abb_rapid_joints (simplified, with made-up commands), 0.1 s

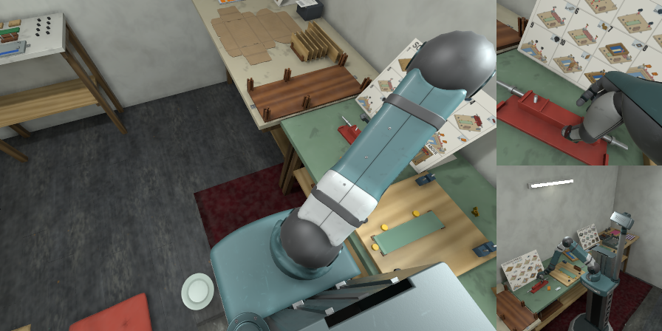R joints 63 41 116 -18 29, 336 -485 39, 32 2 -95, 6 -100 0, 28, tips 15 18 124, 15 76 125, 6 44 74. Torso joints 695. Base. Camera 2 150 766, 47 -18 -87, -35 -94 0
MoveAbsJ [63.4,41.3,116.2,-18.1,29.3], v10, fine, tool0;
g_MoveTo 27.5;
Set_thumb [15.1,17.5,124.5];
Set_index [15.0,76.4,125.2];
Set_middle [6.5,43.7,73.9];
Set_torso [694.8];
Set_base [0.0,0.0,0.0];

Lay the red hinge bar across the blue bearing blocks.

MoveAbsJ [62.3,43.5,114.9,-19.1,29.2], v100, fine, tool0;
g_MoveTo 27.7;
Set_thumb [15.9,17.2,124.5];
Set_index [15.0,75.7,125.4];
Set_middle [6.5,43.7,74.0];
Set_base [0.2,0.0,0.0];
